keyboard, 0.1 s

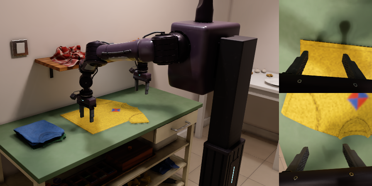R 36 570 1679, 0 100 0, -73 0 68, 74. L -260 642 1401, 0 100 0, -73 0 68, 74. Base. Camera 1492, 1 33 94, 100 -4 0

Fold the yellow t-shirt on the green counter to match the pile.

R> f4 x3 L> f1 s1 x3
